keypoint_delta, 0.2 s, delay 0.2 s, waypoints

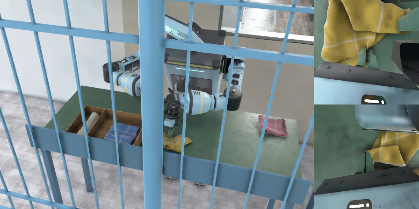R 6 1131 1432, 13 99 -4, -1 -4 -100, 2. L 72 1156 1359, -4 100 -5, 30 6 95, 8. Base. Camera 1170, 0 58 82, 100 0 0

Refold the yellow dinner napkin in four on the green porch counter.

R500499499499501497500501506 L499502496497500496500500505 B500500500
